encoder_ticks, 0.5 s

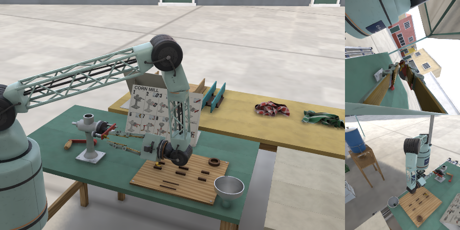R joints 58 68 105 33 95 125, 414 -266 168, 0 100 0, 52 0 85, 30. Torso joints 219. Base. Camera -891 -975 1010, 86 28 -43, 33 -94 5
2702,2827,3248,2419,3128,3470,30,219,0,0,2048

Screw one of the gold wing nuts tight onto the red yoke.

2703,2828,3247,2419,3130,2939,30,219,0,0,2048
